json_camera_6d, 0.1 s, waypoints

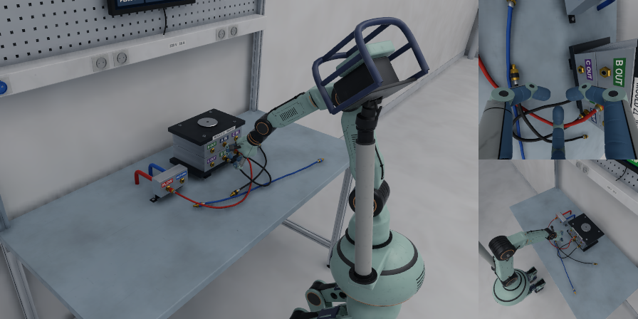R -22 7 1713, -50 55 66, -4 -78 62, 27, tips 0 -22 133, 18 11 133, -18 11 132. Base. Camera 1009, 4 -86 -51
{"arm": {"position": [-0.022, 0.007, 1.713], "rotation": [-0.863, -0.283, -0.419, -0.045, -0.783, 0.621], "gripper": 0.027, "thumb": [0.000, -0.022, 0.133], "index": [0.018, 0.011, 0.133], "middle": [-0.018, 0.011, 0.132]}, "base": [0.000, 0.000, 0.000]}

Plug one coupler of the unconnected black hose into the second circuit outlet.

{"arm": {"position": [-0.008, 0.022, 1.710], "rotation": [-0.829, -0.057, -0.556, -0.342, -0.735, 0.585], "gripper": 0.028, "thumb": [0.000, -0.022, 0.133], "index": [0.019, 0.010, 0.133], "middle": [-0.018, 0.011, 0.132]}, "base": [0.000, 0.000, 0.000]}
